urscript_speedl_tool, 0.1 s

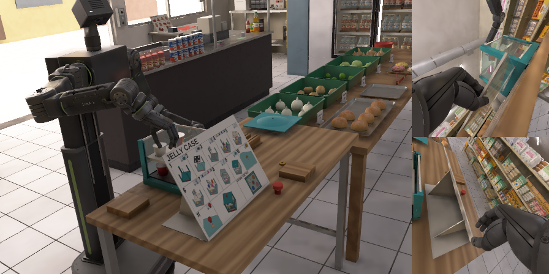R -162 469 1138, 0 100 0, 100 0 7, 20, tips 12 23 104, 18 56 105, 4 56 106, -10 56 102, -24 57 92. L -80 717 1743, 33 41 -85, 18 86 48, 2, tips 13 -29 104, 18 -44 106, 3 -42 104, -11 -38 102, -23 -39 92. Base. Camera 763, -3 37 93, 100 8 0

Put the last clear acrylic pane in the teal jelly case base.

speedl(in_tool([0.000, 0.000, 0.000, 0.00, 0.00, 0.00]), a=5) # right
rq_move(191) # right
set_thumb([0.000, 0.000, 0.000]) # right
set_index([0.000, 0.000, 0.000]) # right
set_middle([0.000, 0.000, 0.000]) # right
set_ring([0.000, 0.000, 0.000]) # right
set_little([0.000, 0.000, 0.000]) # right
speedl(in_tool([-0.009, -0.039, -0.011, 0.00, 0.00, 0.00]), a=5) # left
rq_move(255) # left
set_thumb([0.000, 0.000, 0.000]) # left
set_index([0.000, 0.000, 0.000]) # left
set_middle([0.000, 0.000, 0.000]) # left
set_ring([0.000, 0.000, 0.000]) # left
set_little([0.000, 0.000, 0.000]) # left
set_base([0.000, 0.000, 0.00])
